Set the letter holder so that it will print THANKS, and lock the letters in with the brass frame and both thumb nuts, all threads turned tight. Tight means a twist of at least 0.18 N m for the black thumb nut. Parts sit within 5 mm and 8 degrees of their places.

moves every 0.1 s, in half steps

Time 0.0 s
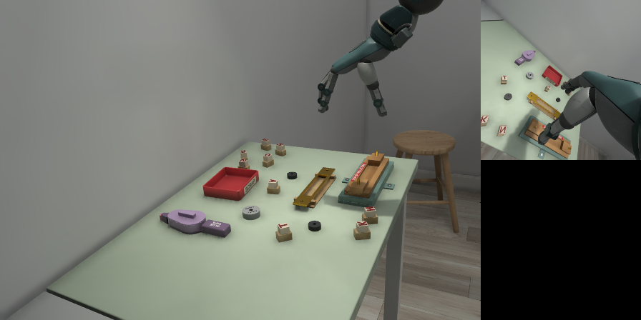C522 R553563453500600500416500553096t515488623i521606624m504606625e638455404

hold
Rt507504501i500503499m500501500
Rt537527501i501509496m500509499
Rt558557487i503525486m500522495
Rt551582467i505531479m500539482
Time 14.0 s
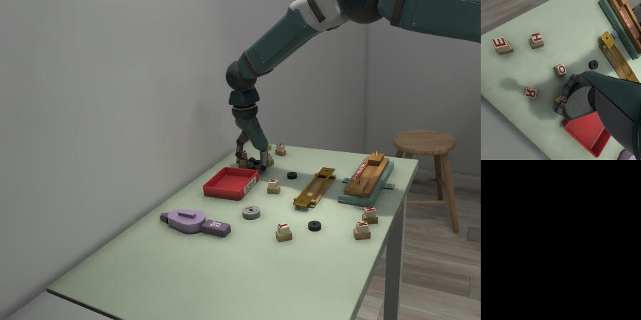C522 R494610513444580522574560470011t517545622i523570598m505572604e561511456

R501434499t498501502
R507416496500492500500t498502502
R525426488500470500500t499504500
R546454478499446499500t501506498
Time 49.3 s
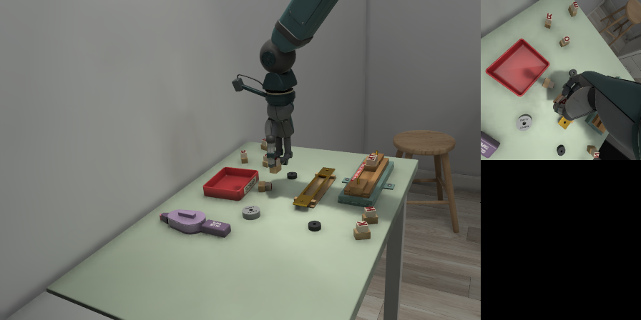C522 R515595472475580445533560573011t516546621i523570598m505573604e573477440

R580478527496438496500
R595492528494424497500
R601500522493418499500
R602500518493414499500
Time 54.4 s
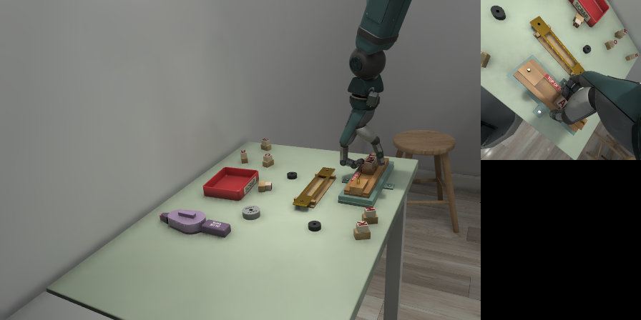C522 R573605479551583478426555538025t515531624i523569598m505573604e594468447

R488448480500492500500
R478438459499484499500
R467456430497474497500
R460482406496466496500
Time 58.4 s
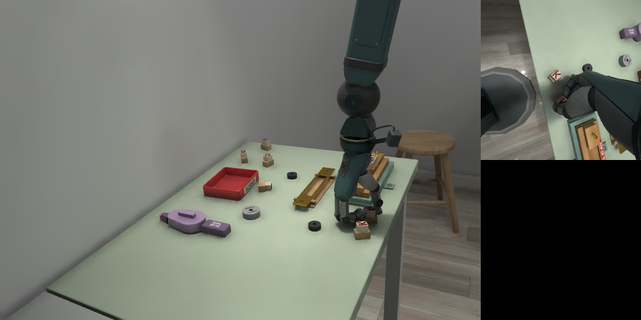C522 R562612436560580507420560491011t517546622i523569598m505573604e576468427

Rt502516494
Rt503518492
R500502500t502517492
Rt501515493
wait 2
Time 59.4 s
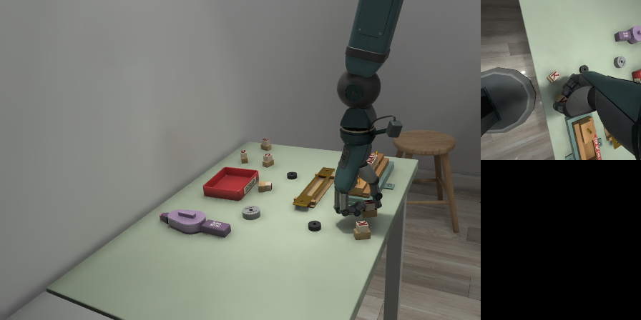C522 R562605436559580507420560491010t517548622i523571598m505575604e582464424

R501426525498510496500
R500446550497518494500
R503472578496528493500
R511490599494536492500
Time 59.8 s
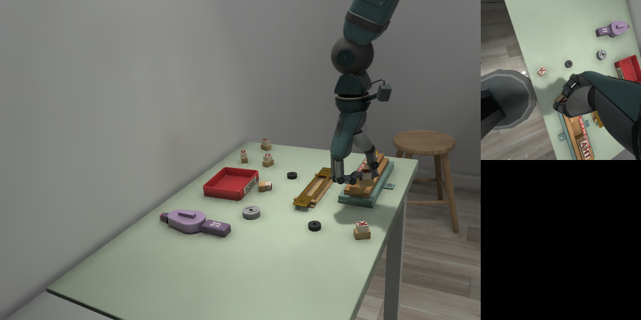C522 R562593445562578498422562500010t517548622i523571598m505575604e591459425

R521500608494538492500
R528502610493538493500
R532502600494536494500
R531504583494530494500
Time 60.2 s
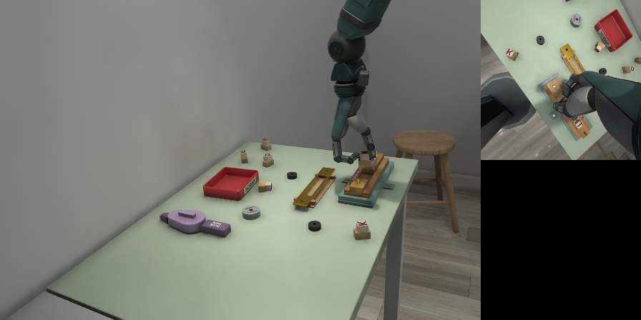C522 R568593467563574477428567518010t517548622i523571598m505575604e592464438

R522512552496518496500
R510518524499508499500
R500514506
hold
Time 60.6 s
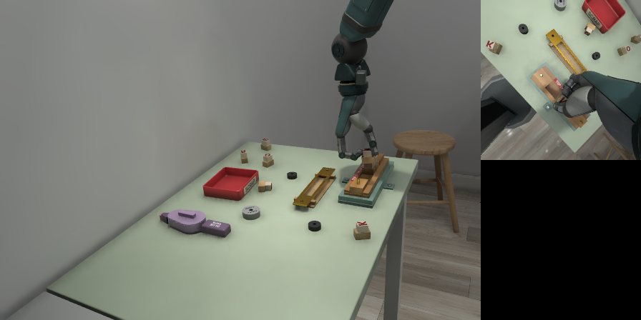C522 R571596474562572470431569523010t517548622i523571598m505575604e592467445

hold
hold
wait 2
R500500500500502500500
hold
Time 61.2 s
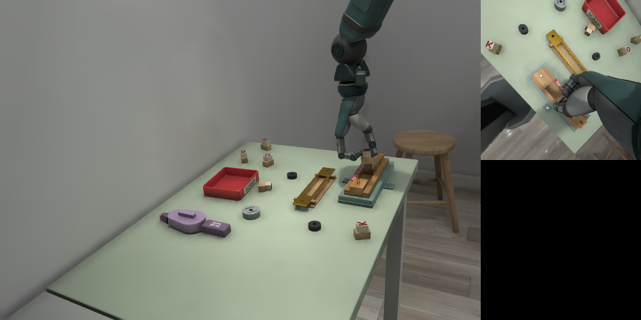C522 R571596474562573470431568523010t517548622i523571598m505575604e592467444

hold
R499504501499506499500
R499510501500510497500
R499520501499508499500
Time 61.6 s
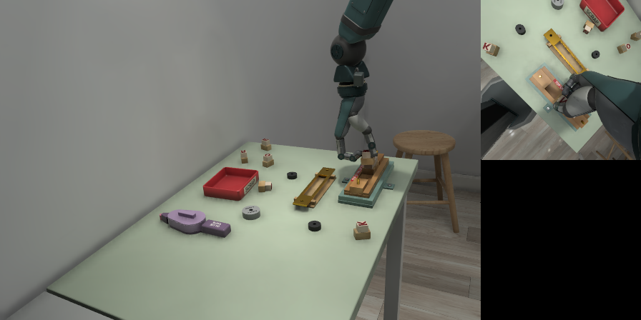C522 R571597474561572467432569525010t517548622i523571598m505575604e591468445

R500526500
R500528500
R501524501500502500500
R502518504
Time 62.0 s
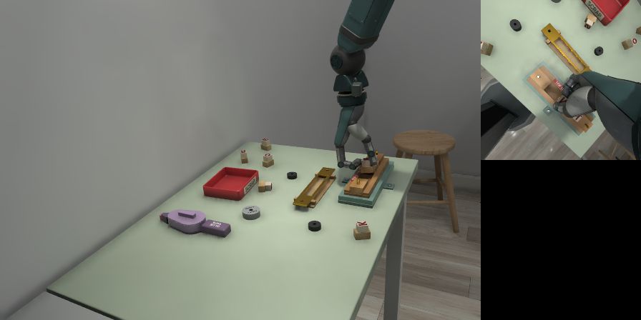C522 R571602474561571466433570526010t517548622i523571598m505575604e589471449

R502510504
R497504506
R495502509
R493502507501500501500
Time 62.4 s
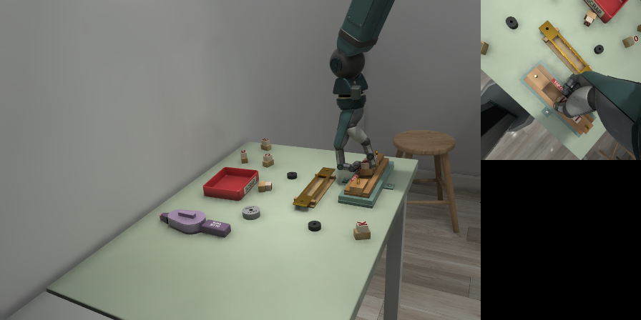C522 R570604476561571466433570527010t517548622i523571598m505575604e589473450

R497502503503500503500
R501502499510500507500t500501498
R504504496517500514500t500501497
R504506496517500514500t500500497
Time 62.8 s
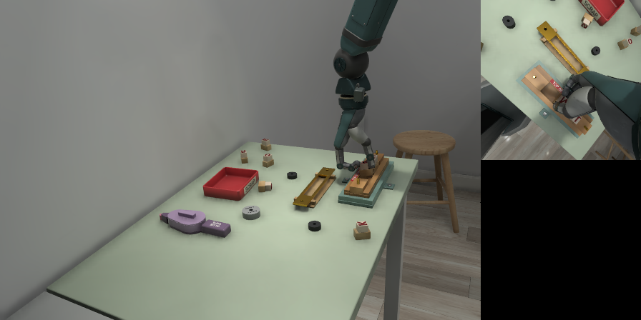C522 R570604476557577471430564531010t517547621i523569598m505574605e590471448

R504504496514500511500t500503496i500501501
R504504496510502507500t500507496
R504504496t500511497
R503504497501500501500
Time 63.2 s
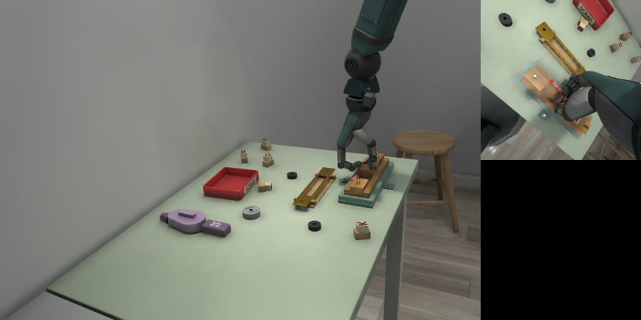C522 R571605475552582476427557537011t517546620i523569598m505574604e592468446

Rt500506501
Rt501507500
Rt501509499
Rt501511497
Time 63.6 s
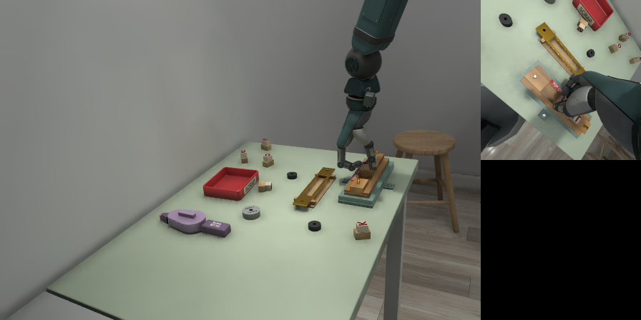C522 R571605475552582477426557537010t517547623i523569599m505574605e592468446

R503502500t502512494
R503498500t500504497
R500494500
R500490500t500501498
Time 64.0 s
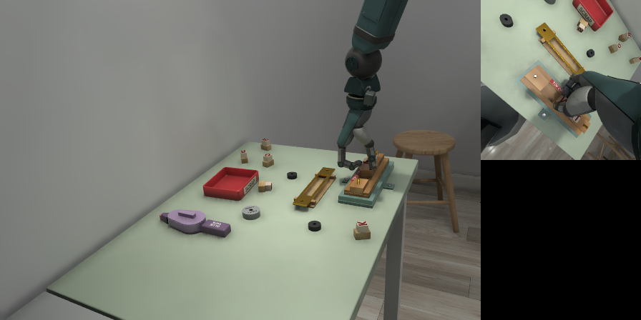C522 R571604475552582477427557536010t517548622i523569599m505575605e592468445

R500492500t500502496
Rt500502496
Rt500504496
Rt500507496
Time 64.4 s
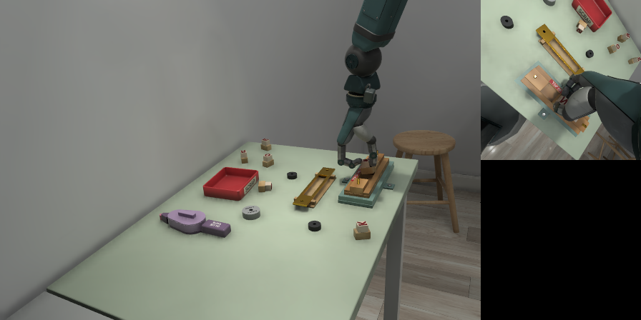C522 R571603475552582477427557536011t517546620i523569598m505574605e593467445

Rt500510497
hold
hold
hold
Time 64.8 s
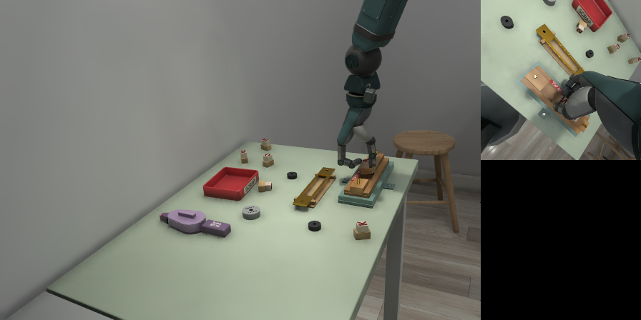C522 R571603475552582477427557536010t517547621i523570598m505575605e593467445

Rt500502500
R500500500501498501500t500503500
R501498496507492504500t500505500
R501500493509490505500t500507498
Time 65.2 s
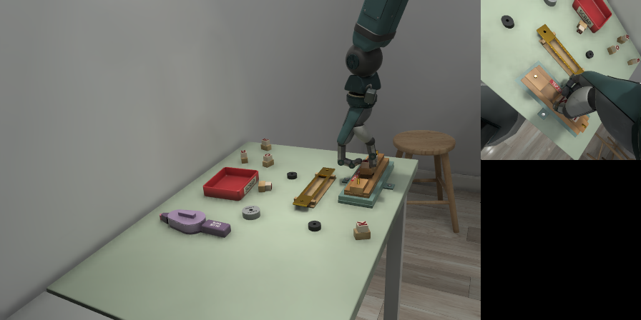C522 R571603475552583479425556536010t517547622i523570599m505574604e593466444

R501504496507492504500t500509497
R499506501503496503500t500509495
R496504504501498501500
R494502506t500502497
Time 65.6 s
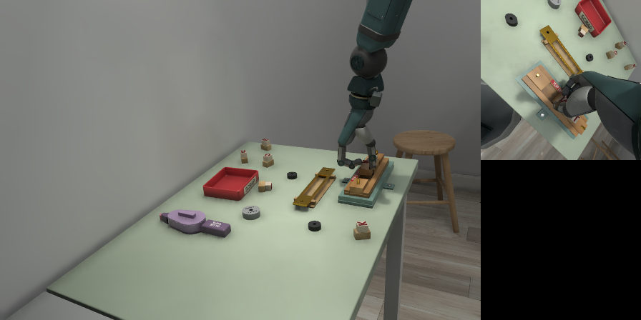C522 R570604475551585484422553535009t517548622i523569598m505574604e593466443

R494502506t499502496
R496504504504500504500t499504496
R501506499513498510500t499507496
R506506494517498514500t500510496
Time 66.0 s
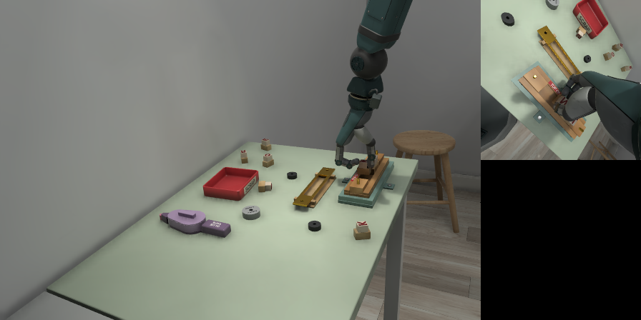C522 R570604476548587488421549536011t516546620i523569598m505573604e593466443

R507506493516498512500t501513496
R506508494513500510500
R506508497509500505500
R504506498t501503499
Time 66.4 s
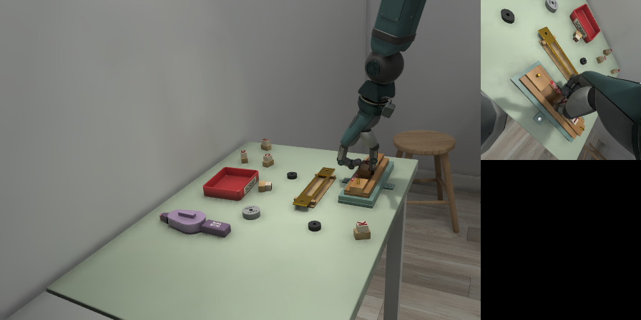C522 R570605475541591497417539540009t516547621i523569597m505573603e594464441

Rt502504499
Rt502506498
R501504501500500500500t502509497
Rt501510495
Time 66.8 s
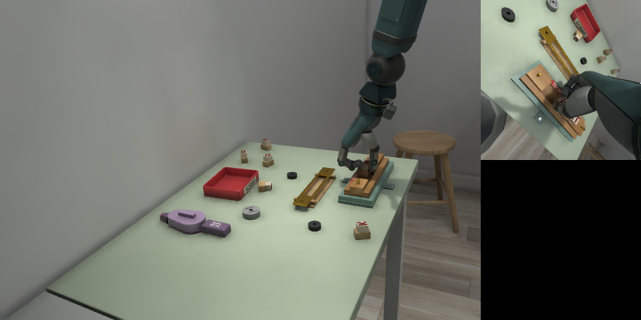C522 R571606475541591498417539540009t519548622i523569599m505573604e594464441

Rt499511494
Rt497482503m500499500
Rt496477505m500499500
Rt496472505
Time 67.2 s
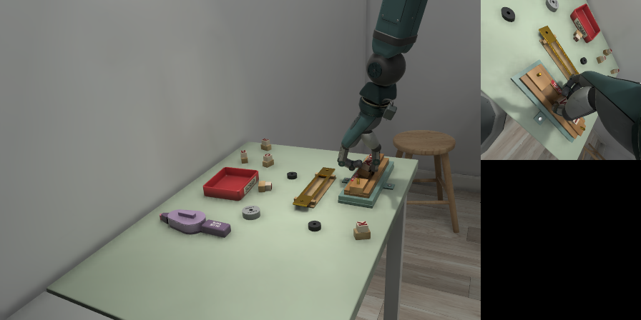C522 R571606475541591498417539540019t517537624i523569599m505573604e594465441

Rt497483502
Rt499499500
Rt501507499
Rt501509499
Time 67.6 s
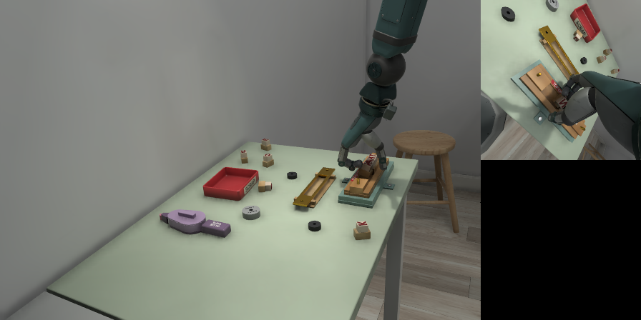C522 R571606475541591498417539540031t514526626i523569599m505573604e594465442

hold
Rt500503499
hold
hold
R500500500497500497500
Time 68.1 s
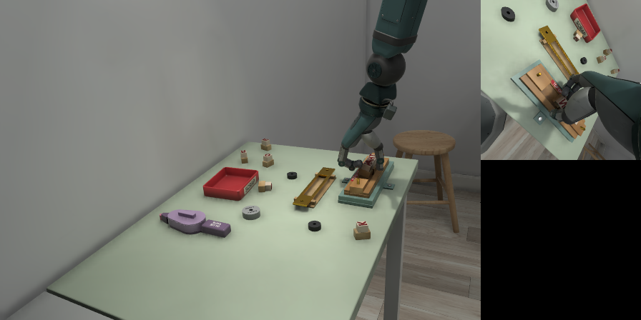C522 R571606475541591497417539540025t515532624i523569599m505573604e594465442

R500498500493500496500
R499498501489502492500
R500500503486502489500
R499500504484502488500
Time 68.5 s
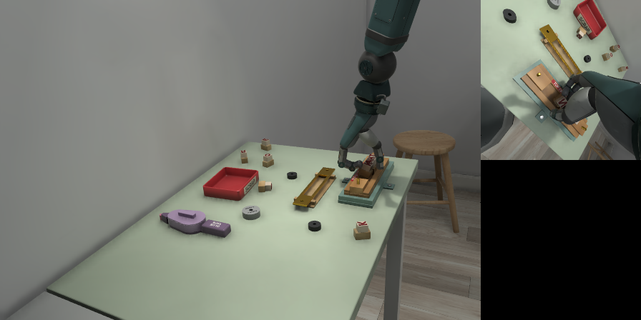C522 R571606475546588491420546538025t515532624i523569599m505573604e594466443

R499500501484502488500
R499500501484502488500
R499500501486502489500
R500500503489500492500
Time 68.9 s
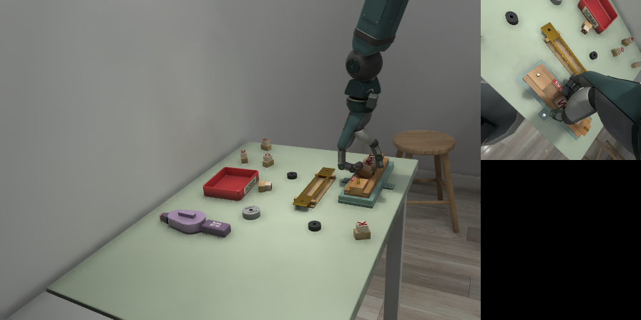C522 R571605475554582479425558532025t515532624i523569599m505573604e592468445

R500500503491500495500
R499500501496500496500
hold
hold
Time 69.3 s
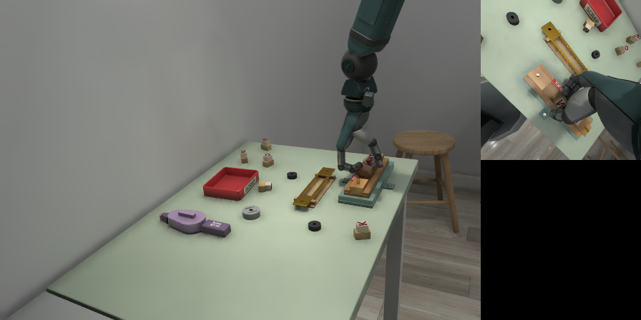C522 R571605475556580477426560530025t515532624i523569599m505573604e591469447

hold
Rt502517497
hold
hold
Rt501512496
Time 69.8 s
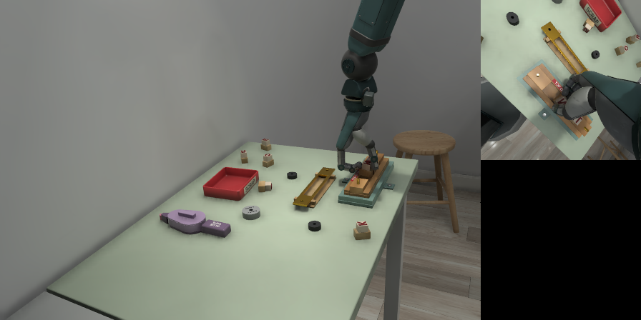C522 R571605475556580477426560531013t517543623i523570599m504573603e591469447

Rt501516494
Rt501520491
Rt501521490
hold
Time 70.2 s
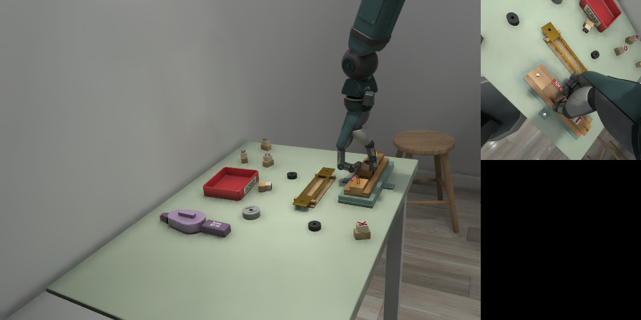C522 R571605475555580477426560531012t517546622i523571599m504574603e591469446

Rt500520490i500498500
hold
hold
R503504497
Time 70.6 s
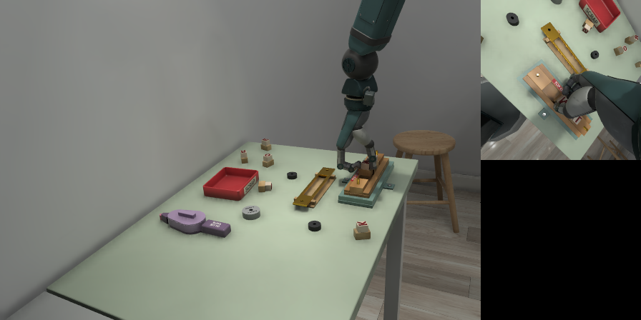C522 R571605475555580477426560531011t515547622i523572599m504574603e591469446

R506504497499500499500
R507504496
R508504494499502499500t502502499
Rt504503498
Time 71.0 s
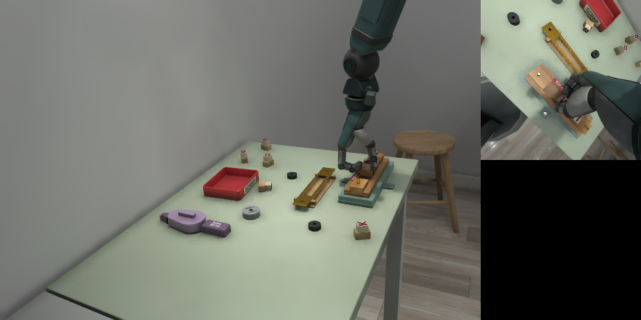C522 R571605474555580477426560531011t515547622i523572599m504575602e591468446

Rt506504497
R501502499t506506496
R500502500t504508495
R499504501t501510495
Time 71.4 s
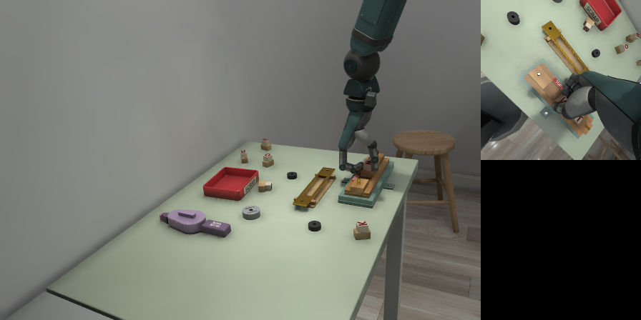C522 R572605474555580477426560531011t520547621i523571599m504573603e591469446

hold
R499502501500498500500t495503500
Rt492505500
Rt490507499
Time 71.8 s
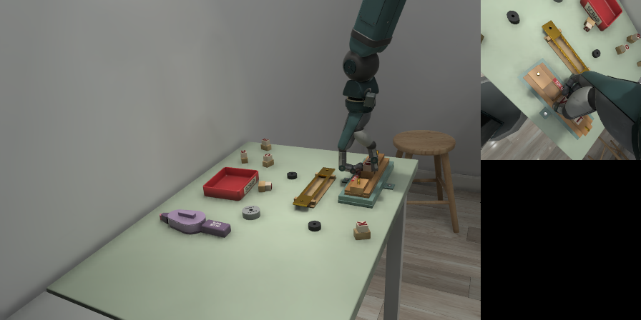C522 R571606475555580477426560531011t516546622i523571599m504573603e591469447

Rt493510497
Rt496494502i500499500
R500500500t502481503i500499500
Rt510485502
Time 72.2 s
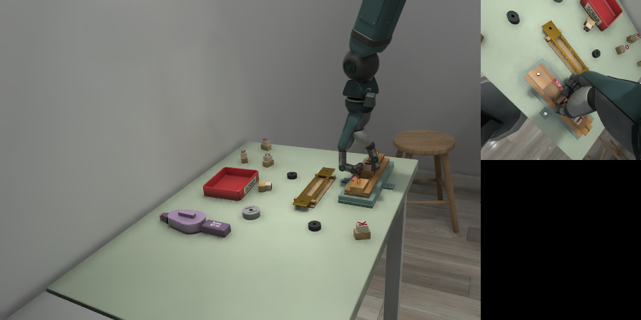C522 R571606475555580477426560531016t511541624i523570599m504573603e591469447

Rt509485501i500501500
Rt502491500i500501500
Rt497496500
Rt496500500
